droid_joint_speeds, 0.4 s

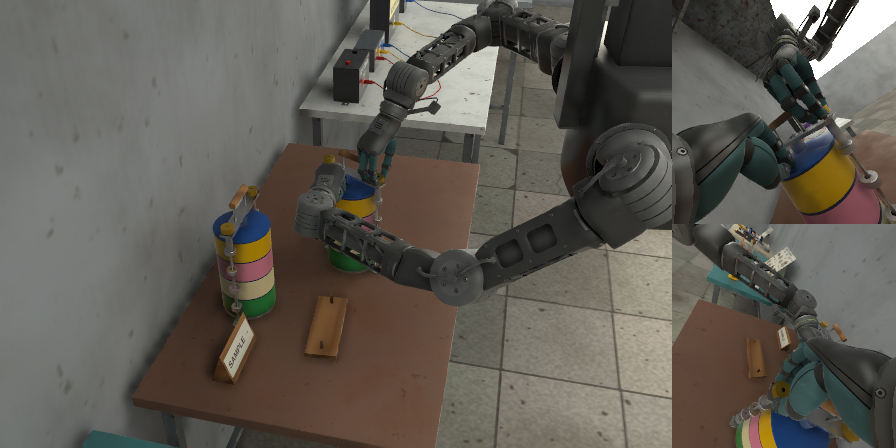R joints 77 72 -88 127 75 -48 9, 448 -190 277, 0 -1 -100, 65 76 -1, 20, tips 15 29 124, 24 63 126, 7 64 125, -10 41 58. L joints 45 -1 -46 56 108 -59 -83, 539 -188 237, -7 -68 -73, 7 73 -68, 0, tips 15 -46 120, 24 -49 125, 6 -51 126, -10 -41 63. Torso joints 408. Base. Camera 430 1193 1125, 7 -81 -58, -100 -8 -1

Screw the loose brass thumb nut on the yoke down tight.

[-0.01, 0.01, 0.01, 0.04, -0.13, -0.02, 0.22, 0.95, -0.001, -0.011, 0.003, 0.002, 0.008, 0.002, -0.001, 0.007, 0.002, -0.003, 0.003, -0.004, 0.00, 0.00, 0.00, 0.00, 0.00, 0.00, 0.00, 1.00, 0.000, 0.000, 0.000, 0.000, 0.000, 0.000, 0.000, 0.000, 0.000, 0.000, 0.000, 0.000, 0.000, 0.000, 0.000, 0.000]
